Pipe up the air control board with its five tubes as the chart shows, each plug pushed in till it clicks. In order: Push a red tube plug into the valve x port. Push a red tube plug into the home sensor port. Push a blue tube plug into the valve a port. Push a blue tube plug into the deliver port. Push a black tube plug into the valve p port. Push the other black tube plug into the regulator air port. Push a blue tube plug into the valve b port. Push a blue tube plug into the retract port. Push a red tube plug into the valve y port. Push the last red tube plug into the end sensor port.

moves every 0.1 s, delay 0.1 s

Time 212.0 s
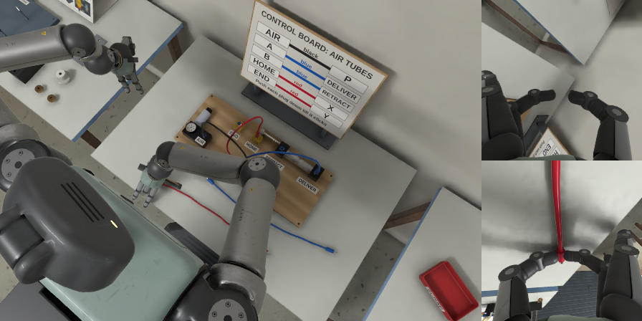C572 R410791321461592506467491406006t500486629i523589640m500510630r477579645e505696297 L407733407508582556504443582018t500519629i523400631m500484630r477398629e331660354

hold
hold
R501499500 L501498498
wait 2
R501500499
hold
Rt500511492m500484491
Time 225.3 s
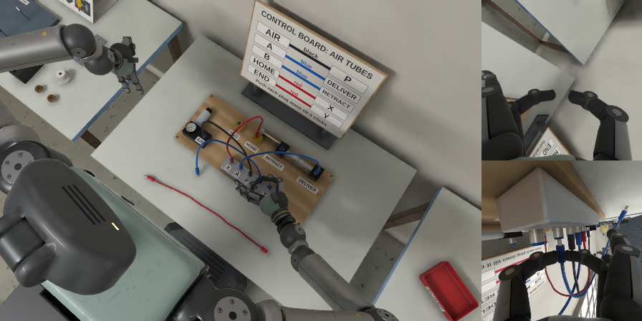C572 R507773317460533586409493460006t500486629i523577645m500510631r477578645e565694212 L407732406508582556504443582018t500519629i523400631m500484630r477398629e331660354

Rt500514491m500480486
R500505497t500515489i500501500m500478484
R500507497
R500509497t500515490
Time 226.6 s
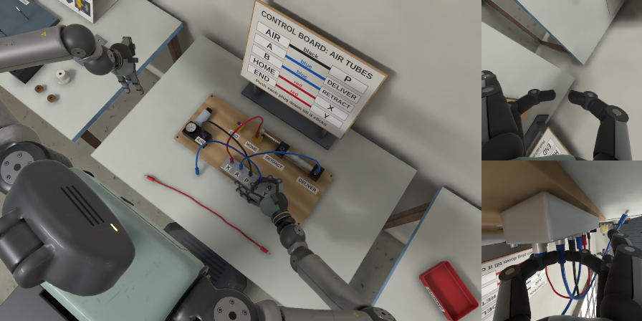C572 R508776317461533586408494460006t500487629i523578645m500510630r477578645e564696213 L407733406507582556504443582018t500519629i523400631m500484630r477398629e331660354

R499499497
R499498497
hold
hold
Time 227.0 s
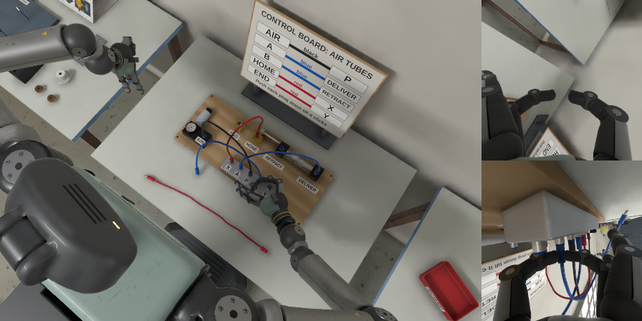C572 R508776317460534585408493460006t500486629i523578645m500510631r477578645e565695212 L407733407507582556504443582018t500519629i523400631m500484630r477398629e330660354

Rt500508495m500488493
Rt500500499m500499500
Rt500499500m500501500
R500499499
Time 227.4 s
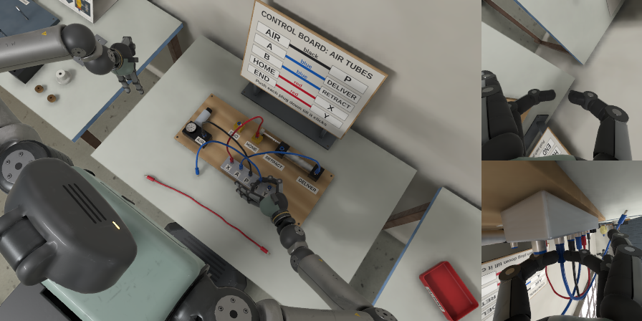C572 R507776317460533586409493460007t500486629i523578645m500510631r477578645e565695212 L407732406508582556504443582018t500519629i523400631m500484630r477398629e330660354

Rt500499500m500501500
Rt500499500m500501500
Rt500495500i500502499m500506500r500502499
Rt500495499i500512493r500513493
Rt500497500i500517491r500514492
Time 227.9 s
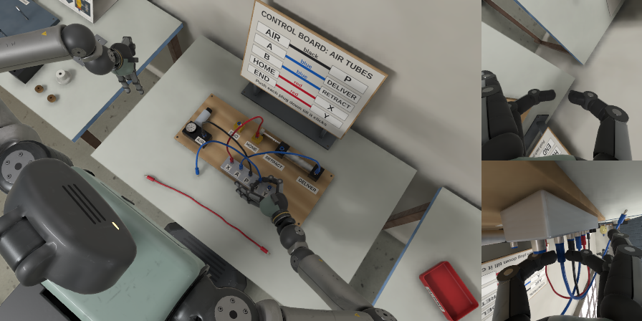C572 R507776317460533585409493460016t500482629i523580644m500515631r477581644e565695212 L407733406507582556504443582018t500519629i523400631m500484630r477398629e330660354

Ri500516490m500502500r500514492
Rt500501500i500514490r500513491
Ri500506495r500511492
Ri500509493r500508494
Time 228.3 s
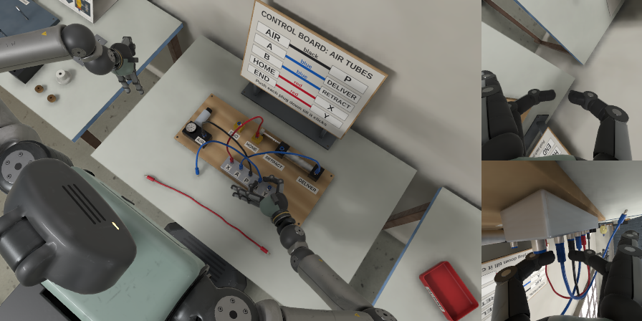C572 R507776317460533586409493460018t500481629i523597634m500517631r477600632e565695212 L407733406507582556504443582018t500519629i523400631m500484630r477398629e330660354

hold
Ri500504496
R501499496i500502498r500502498 L501500497
R504499491 L503502493
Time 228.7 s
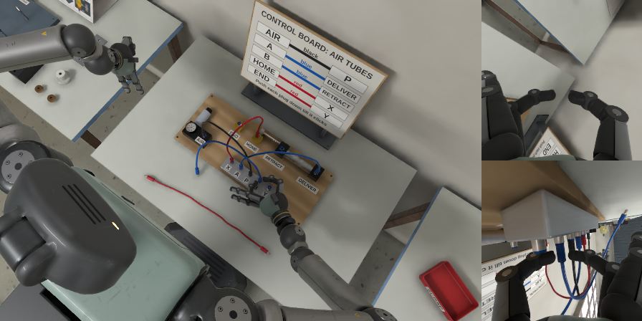C572 R508775316460533586409493460018t500482629i523602629m500517631r477601631e565695212 L407733406508582556504443582018t500519629i523400631m500484630r477398629e331660354

R508498483499500500500 L506506486498499498500
R512495473498500498500 L509510478495497495500
R515494469493499492500 L513514470490496492500
R514496469486499485500 L517519461484494489500
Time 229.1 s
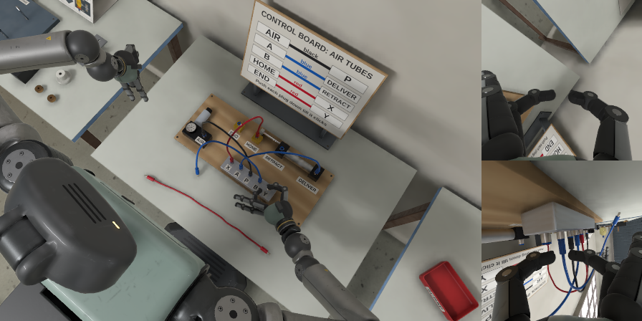C572 R513774307462540583408496460018t500482629i523603629m500517631r477601631e566688203 L411737398511586550498450587018t500519629i523400631m500484630r477398629e332661355

R511497471482497481500 L520523455480492486500
R507498472479496479500 L521525453477491486500
R504499472478495479500 L521525452476490487500
R503499471477494479500 L522526451475490488500
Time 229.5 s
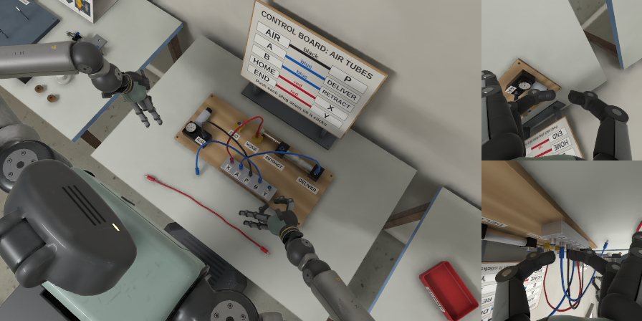C572 R516774294475572565412511454018t500482629i523603629m500517631r477601631e567676195 L420748377524594523478483596018t500519629i523400631m500483630r477398629e332662355

R502500472477493481500 L522526451475490489500
R500500472476493481500 L523527451474490490500
R497500473475492482500 L522526452477492493500
R495499474475492483500e510492582 L522526451484494495500
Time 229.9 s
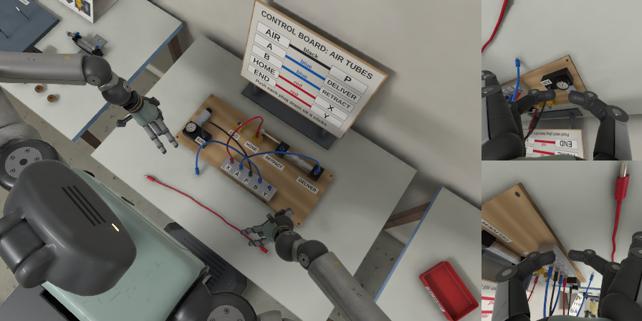C572 R516775280492594534422515440018t500482629i523603629m500517631r477601631e571673207 L430760355535593492464521591018t500519629i523400631m500483630r477398629e336666358

R493497475475492484500e501489602 L523527452491497497500e524514517
R490496476474492485500e488491612 L522527454e531517519
R487496477474492486500e473496610 L522526460
R484497479474492487500e461502599 L521525470
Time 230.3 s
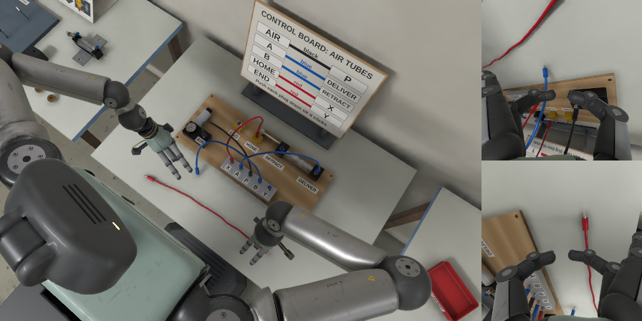C572 R512774268513599494435504424018t500482629i523603629m500517631r477601631e567669249 L442773334537592486462529588018t500519629i523400631m500483630r477398629e348673366

R484502480475493489500e455503584 L519523480
R488512484481495492500e459504561 L514518489
R494520488487497494500e470507539 L510512494
R499521491e480505522
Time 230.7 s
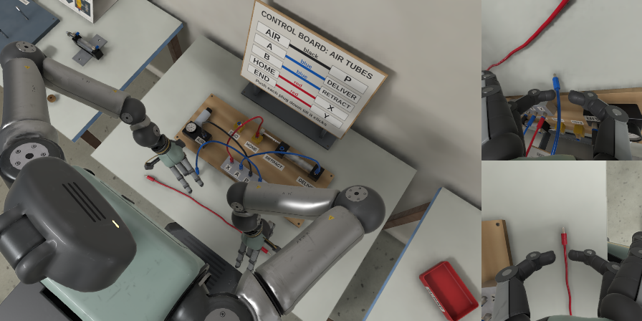C572 R509778262525593472440492420018t500482629i523603629m500517631r477601631e551672276 L447780330537592486462529588018t500519629i523400631m500483630r477398629e358680369

R501517495e490500511 L502500498
R501508497e496499504
R500502499 L500499499
hold
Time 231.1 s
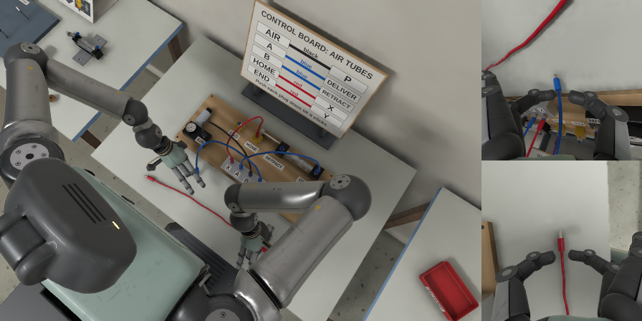C572 R509783261525592471440492421018t500482629i523603629m500517631r477601631e548672280 L447780330537592486462529588018t500519629i523400631m500483630r477398629e358681369

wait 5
L500500499
hold
hold
L505505496
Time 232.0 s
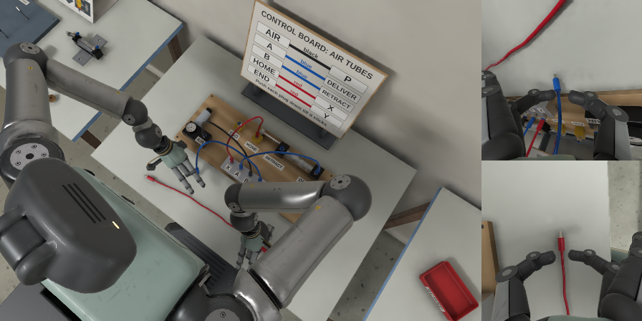C572 R509783261525592471440491421018t500482629i523603629m500517631r477601631e548672280 L447780330537592486462529588018t500519629i523400631m500483630r477398629e358681369

L511512493501501500500
L513514493
L511512495
L508509496
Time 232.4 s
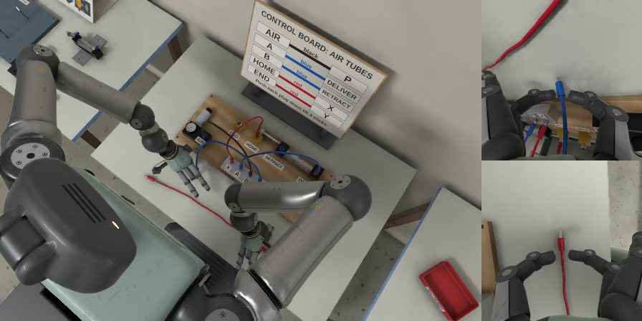C572 R509783261525592471440491421018t500482629i523603629m500517631r477601631e548672280 L452786328537592486463528588018t500519629i523400631m500483630r477398629e365686370

L505506497
L503503498
hold
hold
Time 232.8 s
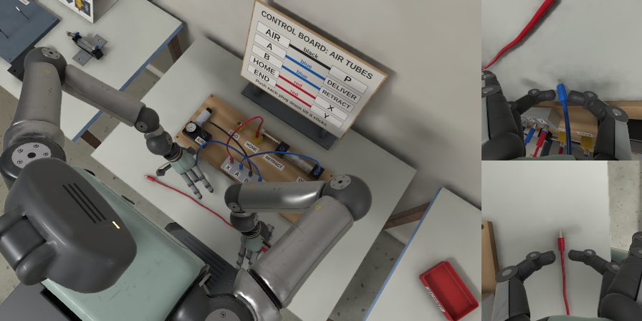C572 R509783261525592471440491421018t500482629i523603629m500517631r477601631e548672280 L454788328537592486463528589018t500519629i523400631m500483630r477398629e367687370

hold
Lt500496500i500498498m500503501
Lt500495500m500504501
Lt500495500m500505500
Lt500496500m500505500
Lt500501499m500501499
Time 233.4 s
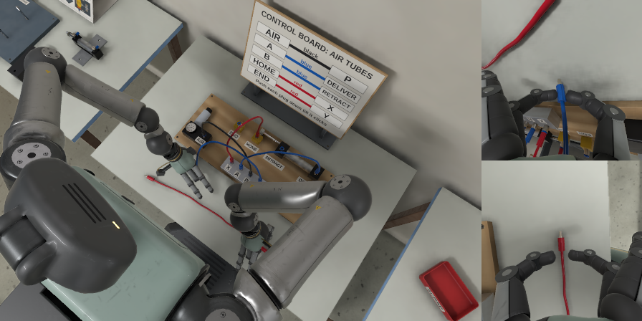C572 R509783261525592471440491421018t500482629i523603629m500517631r477601631e548672280 L454788328537592486463528589010t500515629i523400632m500487631r477398629e367687370

Lt500496497i500499499m500509495r500502502
Lt500491493i500502501m500517488r500504504
Lt500487491i500505504m500522485r500506505
Li500506504r500506505
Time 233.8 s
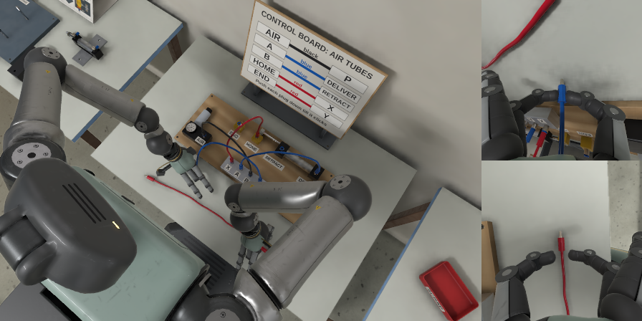C572 R509783261525592471440491421018t500482629i523603629m500517631r477601631e548672280 L454788328537592486463528589007t500513627i523405635m500489630r477401632e367687370

Lt500488494i500504503m500521486r500506505
Li500503502r500506505
Lm500522485r500507505
Lt500488493r500506504
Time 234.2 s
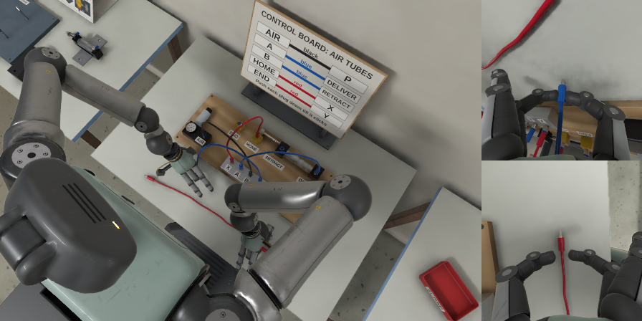C572 R509783261525592471440491421018t500482629i523603629m500517631r477601631e548672280 L454788328537592486463528589006t500513627i523412641m500489630r477408638e367687370

hold
L500499499i500498499r500504503
L499496500r500505503
L497491500r500503502
L496485500500499500500m500522484r500500499
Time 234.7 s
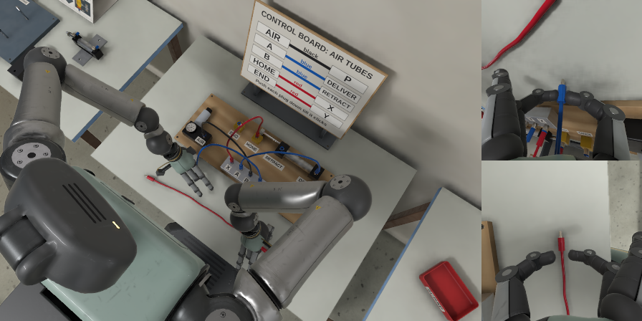C572 R509783261525592471440491421018t500482629i523603629m500517631r477601631e548672280 L453787328537592486463528589006t500513627i523412641m500489630r477414642e366686370

L496478501r500500499
L498467501
L502456500500502500500r500505503e500476506
L508446500501505500500r500507503e509470509
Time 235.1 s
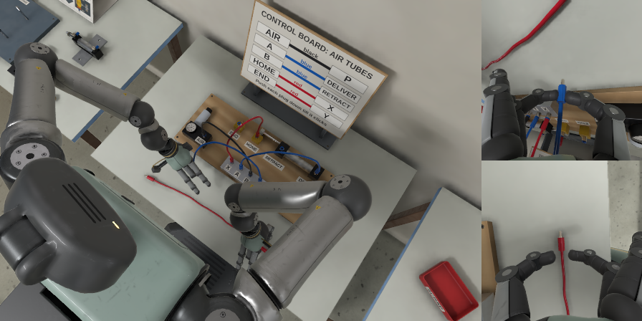C572 R509783261525592471440491421018t500482629i523603629m500517631r477601631e548672280 L452775329538592486463529588006t500513627i523411640m500489630r477415642e363679371

L511440499502510501500
L514439499502517501500
L515438499503522500500
Re501501499 L517439499503524499500e521462507
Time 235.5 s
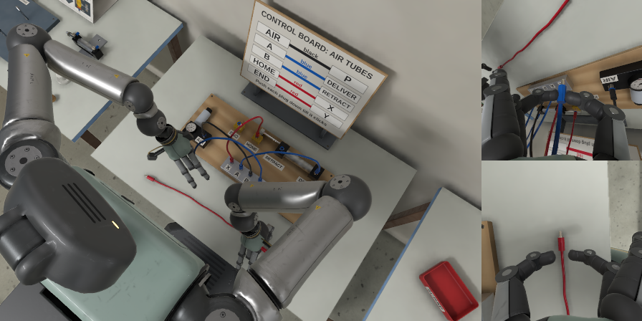C572 R509783261525592471440491421018t500482629i523603629m500517631r477601631e548672280 L457750329535592482480526595006t500513627i523411640m500489630r477422645e369664375

L520441500503525499500
L527443502503525499500
L534448503502525498500
L541456506501524497500
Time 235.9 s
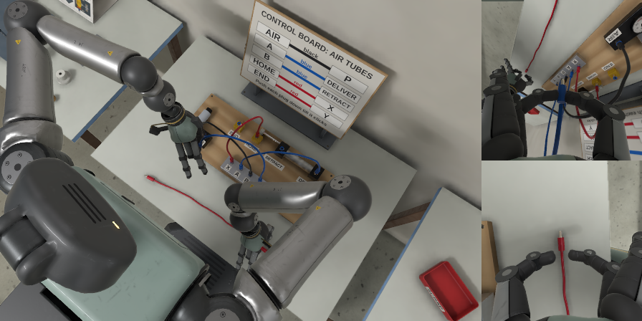C572 R509783261525592471440491421018t500482629i523603629m500517631r477601631e548672279 L467725330529592475517521596006t500513627i523411640m500489630r477422645e381649377

L548465509501524497500
L553477511501524496500e553479496
L558486513501524495500
L559495514501524495500
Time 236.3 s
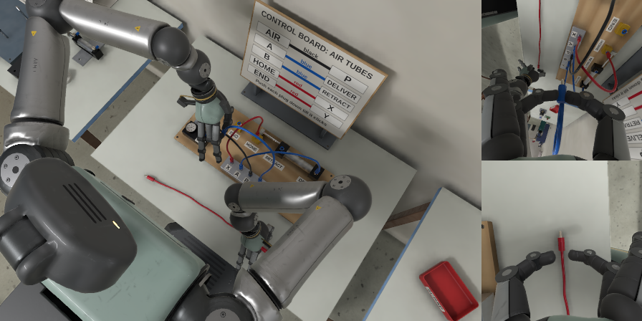C572 R509783261525592471440491421018t500482629i523603629m500517631r477601631e548672279 L491711335521591465555518581006t500513627i523411640m500489630r477422645e403641375

L559503514500524495500
L559508515500524494500
L557514516500523493500
L551519514499521493500t500488494m500522483
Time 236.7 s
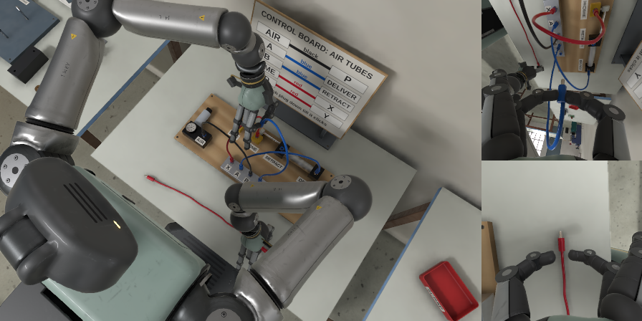C572 R509783261525592471440491421018t500482629i523603629m500517631r477601631e548672279 L514714341515590458579514559006t500513627i523411640m500489630r477422645e431639366

L545524512499520493500e562506460
L536531510499519493500
L525538508500518493500
L508547503499516493500
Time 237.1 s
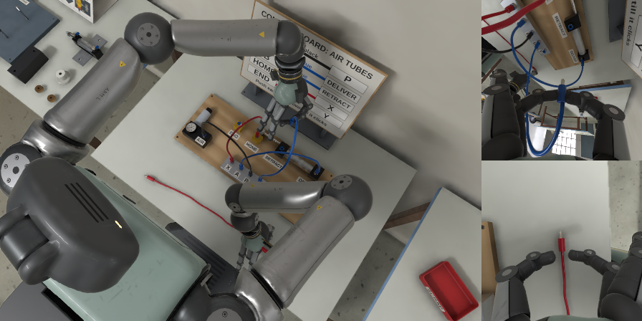C572 R510783261525592471440492421018t500482629i523603629m500517631r477601631e548672280 L532725346509587452594508532006t500513628i523411640m500489630r477422645e454645349

L494555500499514494500
L486558499499508496500
L484557497500503498500
L487548496
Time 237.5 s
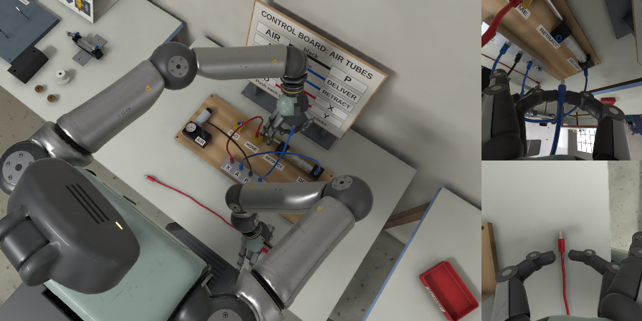C572 R509783261525592471440491421018t500482629i523603629m500517631r477601631e548672280 L530752345506586449599502515006t500513628i523411640m500489630r477422645e456659349

L491539496
L495527498
L497519499
L498511499
